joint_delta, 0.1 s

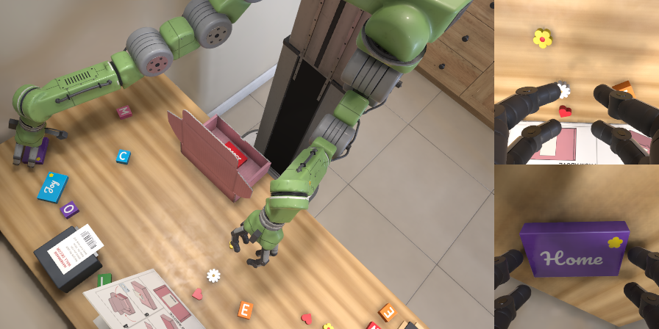R joints 14 42 23 24 13 -84 -34, 715 -409 29, 26 -26 -93, 70 71 0, 92, tips 19 -54 147, 18 53 148, -18 53 148, -18 -52 148. L joints 11 -34 83 74 51 -132 -50, 488 261 138, 31 1 -95, -2 100 0, 28, tips 18 22 147, 18 -22 146, -18 -22 146, -18 22 146. Torso joints 702. Base. Camera 767 353 1140, -40 -24 -89, -70 70 13

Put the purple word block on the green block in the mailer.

R502518473491489527491504t500496500i500505499m500506499r500494499 L500500500500500500500501t500500500i500500500m500500500r500500500 B500500500
